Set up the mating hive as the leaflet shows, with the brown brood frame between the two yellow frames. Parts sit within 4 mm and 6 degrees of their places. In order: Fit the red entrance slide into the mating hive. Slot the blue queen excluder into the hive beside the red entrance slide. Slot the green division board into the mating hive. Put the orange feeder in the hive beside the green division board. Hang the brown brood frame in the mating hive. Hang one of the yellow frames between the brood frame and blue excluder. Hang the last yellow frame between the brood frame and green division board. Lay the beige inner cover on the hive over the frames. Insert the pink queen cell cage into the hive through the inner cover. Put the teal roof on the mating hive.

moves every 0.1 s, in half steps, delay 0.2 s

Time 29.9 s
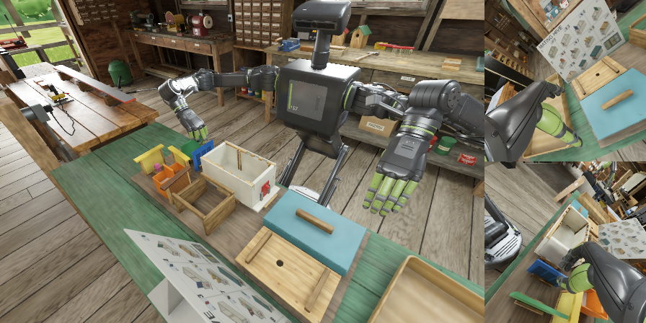C539 R449626439500600500576500435015t515532625i524562625m506562625r490540567l479539560e449593522 L574598338499600500564501577096t515512623i521394624m504394625r487393622l472396602e656584375

R502498500
hold
R502498500
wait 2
R510508502502500502500
R516520500504500504500
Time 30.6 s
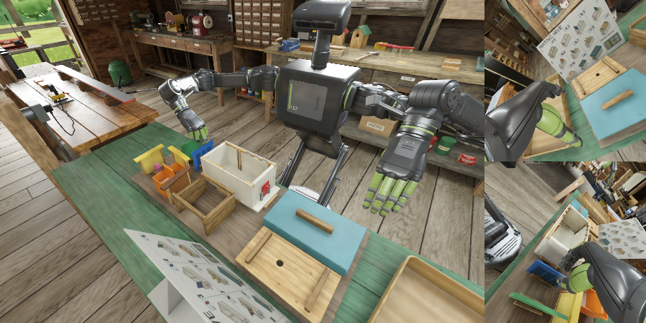C539 R449626439500600500576500435015t515532625i524562625m506562625r490540567l479539560e449593521 L574598338499600500564501577096t515512623i521394624m504394625r487393622l472396602e656584375

R512528500
R504528502
R500516502
hold
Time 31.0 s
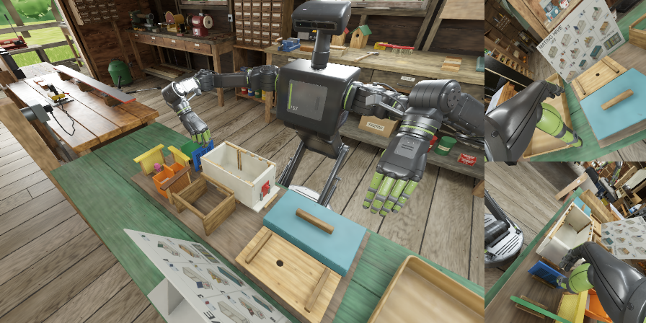C539 R451630438498600502576503435015t515532625i524562625m506562625r490540567l479539560e449594521 L574598338499600500564501576096t515512623i521394624m504394625r487393622l472396602e656584375

hold
Rt500506499i500496500m500495500
hold
Rt500505500i500496500m500495500
Rt500503500i500496500m500495500
